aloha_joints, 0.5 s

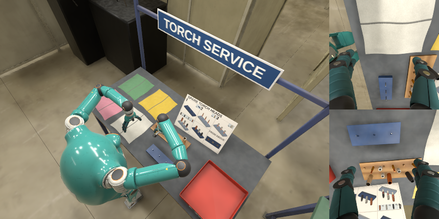R joints 95 64 -70 112 101 -91 -20, 417 -163 1034, 1 0 -100, 1 100 0, 126, tips 0 -75 146, 12 74 147, -12 74 147. L joints 82 50 -58 123 -88 99 84, 343 95 988, -2 -1 -100, 100 -10 -2, 126, tips 0 75 145, 12 -74 147, -12 -74 147. Torso joints 483. Base. Camera 19 -568 2166, 41 41 -82, 70 -71 0
[1.431, 0.864, -1.017, 2.147, -1.534, 1.729, 1.470, 1.00, 0.000, 0.075, 0.145, 0.012, -0.074, 0.147, -0.012, -0.074, 0.147, 1.664, 1.109, -1.227, 1.947, 1.764, -1.593, -0.356, 1.00, 0.000, -0.075, 0.146, 0.012, 0.074, 0.147, -0.012, 0.074, 0.147, 0.483, 0.000, 0.000, 0.000]

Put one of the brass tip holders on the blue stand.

[1.430, 0.862, -1.019, 2.140, -1.536, 1.728, 1.464, 1.00, 0.000, 0.075, 0.145, 0.012, -0.074, 0.147, -0.012, -0.074, 0.147, 1.661, 1.106, -1.228, 1.937, 1.765, -1.593, -0.363, 1.00, 0.000, -0.075, 0.146, 0.012, 0.074, 0.147, -0.012, 0.074, 0.147, 0.483, 0.012, -0.002, 0.000]
